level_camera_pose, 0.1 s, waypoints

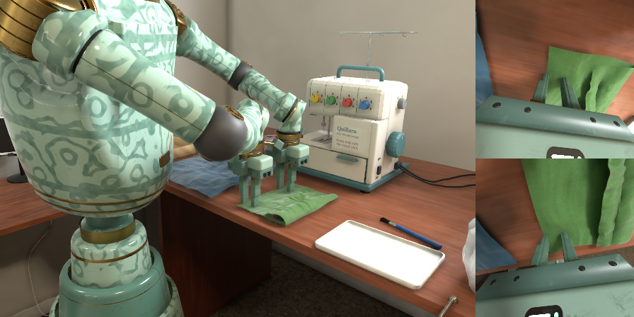R 33 400 900, 1 100 -2, 71 -2 -70, 25. L 132 398 996, -1 100 0, 72 1 -70, 25. Base. Camera 416, 0 31 95, 100 0 0
R508600475501600498571498430025 L533600499499600500572501430025 B500500500

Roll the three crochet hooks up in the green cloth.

R508601475501600498572498430025 L533601499
